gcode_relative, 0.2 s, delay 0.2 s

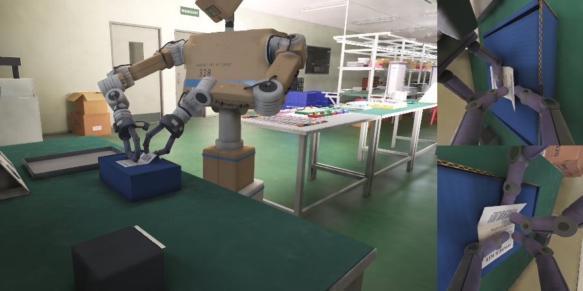R 517 -38 897, 29 66 -70, 18 68 71, 3, tips 0 -9 145, 0 10 147. L 466 -27 904, 64 -31 -70, -67 22 -71, 7, tips 0 13 145, 0 -10 145. Base. Camera 1168 697 1159, -82 -53 -23, -55 84 1

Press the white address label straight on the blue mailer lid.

T1 G91 G1 X0.0 Y0.0 Z0.0 A0.0 B0.0 C0.0 S24.9
T2 G91 G1 X-1.0 Y0.2 Z-0.3 A0.0 B0.0 C0.0 S5.2
T2 M100 (thumb) 0.0 -1.7 -0.8
